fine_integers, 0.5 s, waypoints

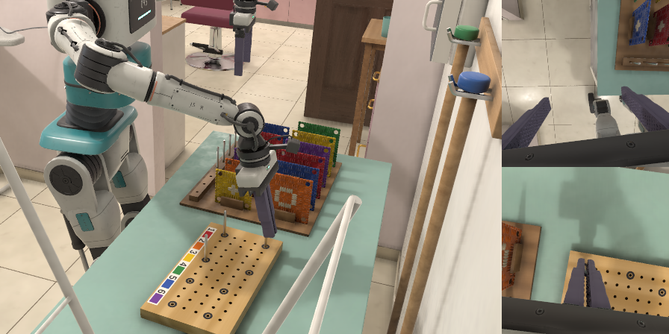R 579 -448 71, 25 -5 -97, -17 -99 0, 5. L 391 203 222, 0 0 -100, 0 -100 0, 128. Base. Camera 668 -1453 775, -12 87 -48, 98 17 6
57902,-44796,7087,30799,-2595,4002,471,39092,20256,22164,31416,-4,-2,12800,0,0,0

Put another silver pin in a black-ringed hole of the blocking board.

57908,-44797,5911,30802,-2598,4004,1706,39088,20259,22167,31415,-2,-1,12800,-1,0,-2
